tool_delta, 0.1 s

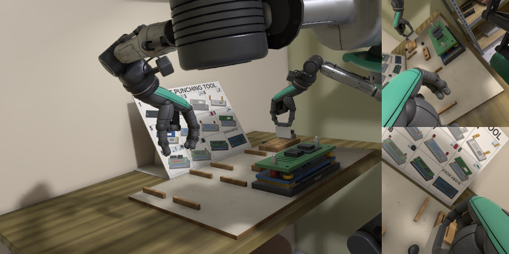R 300 243 1244, -2 100 4, -68 -4 73, 22, tips 15 21 124, 16 72 126, 7 45 63, -10 42 56, -22 41 51. L -42 177 740, 0 100 0, -72 0 -69, 48, tips 15 -15 124, 23 -78 125, 7 -78 126, -10 -40 66, -21 -39 59. Base. Camera 1178, -2 18 98, 100 9 0

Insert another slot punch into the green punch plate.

R545469490501500500485t501514497i501485497m500500500r499499501l501499501 L500500500500500500501t500500500i500500500m500500500r500500499l500500500 B500500500
